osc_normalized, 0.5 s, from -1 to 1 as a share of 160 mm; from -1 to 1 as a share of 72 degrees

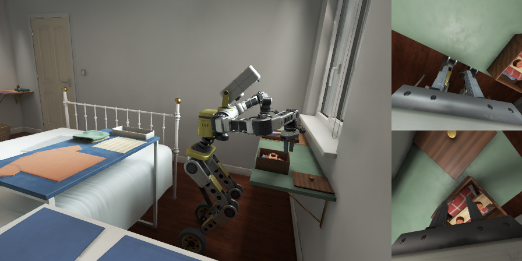R 453 -136 885, 8 -2 -100, -58 -82 -3, 43. L 293 141 917, 0 0 -100, 23 -97 0, 40. Base. Camera 315 -1432 1287, -30 92 -26, 94 33 6

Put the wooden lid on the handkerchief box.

[0.406, -0.379, -0.003, -0.032, -0.052, 0.261, 0.17, 0.000, 0.000, 0.000, 0.000, 0.000, 0.000, 0.28, 0.000, 0.000, 0.000]
